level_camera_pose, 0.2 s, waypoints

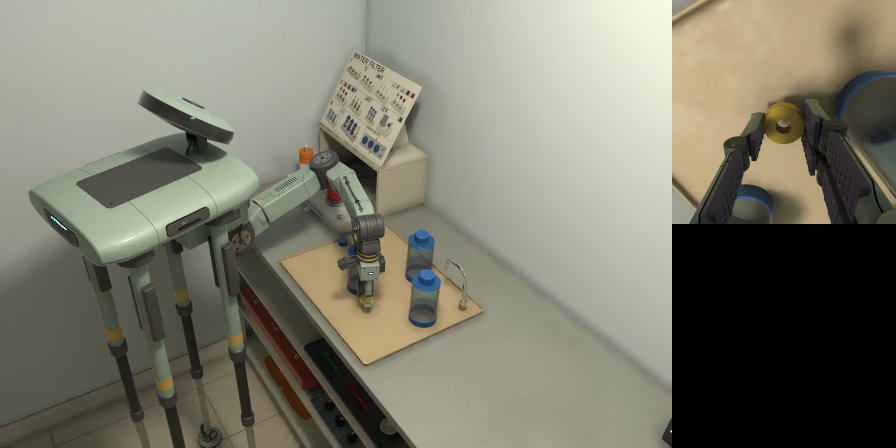R 88 1189 1340, 0 100 0, -10 0 99, 34. Base. Camera 1243, 0 57 82, 100 0 0
R522797585500600500490500599034 B500500500

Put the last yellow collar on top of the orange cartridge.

R520761592501600500490500600030 B500499500
